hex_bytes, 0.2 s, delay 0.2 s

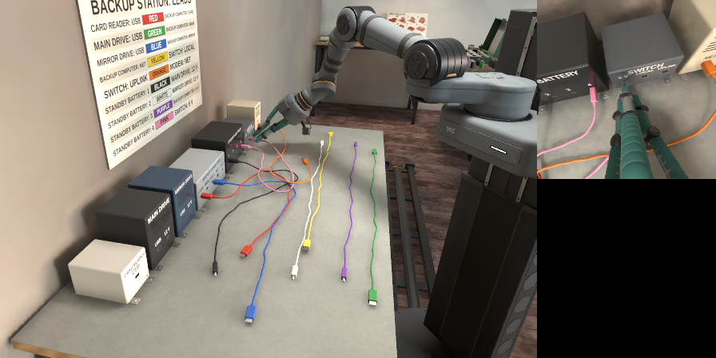R -32 501 1327, -72 67 17, -13 -37 92, 13. Base. Camera 552, 1 45 89, 100 -1 0

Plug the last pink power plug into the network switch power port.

82981283A800800800FFF800800800
